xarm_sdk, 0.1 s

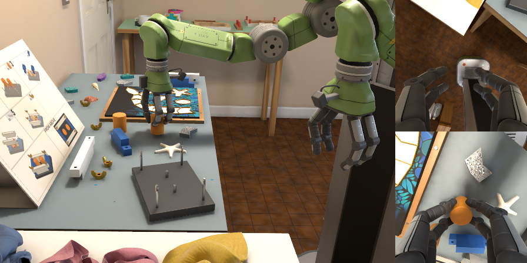R 459 -371 50, 1 0 -100, -2 100 0, 15, tips 19 -15 146, 18 16 145, -18 16 146, -18 -16 146. L 348 173 156, 0 0 -100, 0 -100 0, 51, tips 18 34 147, 18 -34 147, -18 -34 147, -18 34 147. Base. Camera 951 615 500, -49 -77 -40, -85 53 3
right.set_servo_cartesian([458.6, -371.0, 49.5, 179.7, 0.4, -179.0])
right.set_gripper_position(100)
right.move_thumb(19.1, -14.8, 145.7)
right.move_index(18.4, 16.0, 145.4)
right.move_middle(-18.4, 16.1, 145.6)
right.move_ring(-18.4, -16.0, 145.6)
left.set_servo_cartesian([347.9, 172.7, 156.2, -180.0, 0.1, 0.0])
left.set_gripper_position(347)
left.move_thumb(18.4, 33.8, 146.8)
left.move_index(18.4, -33.7, 146.7)
left.move_middle(-18.4, -33.7, 146.7)
left.move_ring(-18.4, 33.7, 146.7)
base.move(0.0, 0.0, 0.0)

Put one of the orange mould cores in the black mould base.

right.set_servo_cartesian([467.2, -351.4, 81.7, 179.7, 0.3, -171.0])
right.set_gripper_position(2)
right.move_thumb(18.5, 0.6, 139.2)
right.move_index(18.4, -6.4, 135.1)
right.move_middle(-18.4, -6.9, 135.3)
right.move_ring(-18.4, 7.1, 135.2)
left.set_servo_cartesian([347.6, 172.8, 156.3, -180.0, 0.1, 0.0])
left.set_gripper_position(349)
left.move_thumb(18.4, 34.1, 146.9)
left.move_index(18.4, -33.8, 147.1)
left.move_middle(-18.4, -33.8, 147.1)
left.move_ring(-18.4, 33.8, 147.1)
base.move(0.1, 0.2, 0.0)
